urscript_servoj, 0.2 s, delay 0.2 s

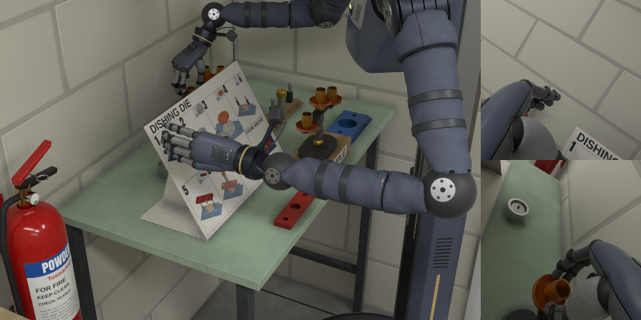R joints 4 44 0 85 68 -63 -45, 488 -416 140, -1 -2 -100, 81 58 -2, 31, tips 15 23 125, 24 70 126, 6 70 126, -10 40 65, -21 39 59. L joints -9 41 -23 113 19 7 82, 476 132 303, 36 -91 -18, -90 -29 -32, 96, tips 15 12 123, 21 -106 124, 4 -106 125, -13 -107 122, -28 -104 102. Torso joints 944. Base. Camera 451 1397 989, -5 -86 -51, -100 6 -2
servoj([0.0632, 0.7677, 0.0051, 1.4919, 1.1894, -1.1006, -0.7866]) # right
rq_move(171) # right
set_thumb([0.015, 0.023, 0.125]) # right
set_index([0.024, 0.070, 0.126]) # right
set_middle([0.006, 0.070, 0.126]) # right
set_ring([-0.010, 0.040, 0.065]) # right
set_little([-0.021, 0.039, 0.059]) # right
servoj([-0.1599, 0.7237, -0.3966, 1.9765, 0.3368, 0.1227, 1.4351]) # left
rq_move(0) # left
set_thumb([0.015, 0.012, 0.123]) # left
set_index([0.021, -0.106, 0.124]) # left
set_middle([0.004, -0.106, 0.125]) # left
set_ring([-0.013, -0.107, 0.122]) # left
set_little([-0.028, -0.104, 0.102]) # left
set_torso([0.944])
set_base([0.000, 0.000, 0.0000])

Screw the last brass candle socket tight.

servoj([0.2467, 0.7869, -0.1004, 1.2762, 1.4063, -1.3277, -1.2940]) # right
rq_move(238) # right
set_thumb([0.015, 0.030, 0.125]) # right
set_index([0.024, 0.063, 0.125]) # right
set_middle([0.006, 0.063, 0.125]) # right
set_ring([-0.010, 0.040, 0.066]) # right
servoj([-0.1630, 0.7254, -0.3939, 1.9802, 0.3375, 0.1223, 1.4355]) # left
set_base([0.000, 0.000, -0.0005])
